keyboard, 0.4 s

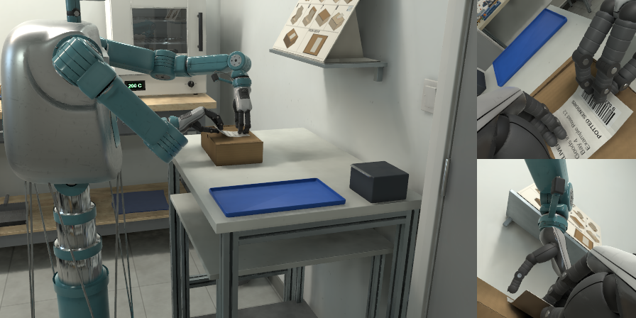R -64 423 1663, 81 52 27, 54 -84 1, 0, tips 15 39 124, 21 51 125, 4 54 125. L 11 431 1701, -6 97 22, -29 -23 93, 28, tips 15 -24 124, 21 -66 125, 4 -68 125. Base. Camera 1442, 0 30 95, 100 -1 0

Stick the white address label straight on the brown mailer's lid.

R> z31 thumb 0 -18 0 index 0 15 0 middle 0 12 0 L> z9 index 0 -3 0
